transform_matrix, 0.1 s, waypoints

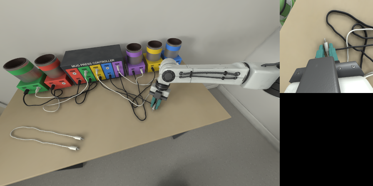R 738 29 18, -28 25 -93, 67 74 0, 20. Base. Head -14 54. Camera 513 177 496, 56 -15 -81, -25 -97 0
matrix: -0.687 0.670 -0.280 0.738 0.621 0.742 0.253 0.029 0.378 0.000 -0.926 0.018; gripper: 0.020
base: 0.000 0.000 0.000
head: -0.252 0.949

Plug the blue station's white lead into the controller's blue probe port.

matrix: -0.687 0.671 -0.279 0.738 0.621 0.742 0.252 0.030 0.376 0.000 -0.926 0.017; gripper: 0.000
head: -0.254 0.950
